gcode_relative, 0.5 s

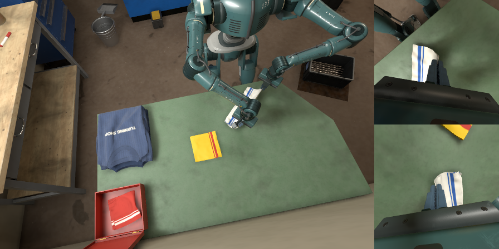R 516 -89 883, -7 -7 -100, -70 -71 10, 2. L 320 98 884, -7 -7 -100, 70 71 -10, 3. Base. Camera 876 -348 1843, -39 -2 -92, 14 99 -8

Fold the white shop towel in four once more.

T1 G91 G1 X33.8 Y35.1 Z-42.4 A0.4 B-0.3 C-0.1 S0.0
T2 G91 G1 X35.3 Y34.4 Z-41.1 A0.4 B-0.4 C0.0 S5.9
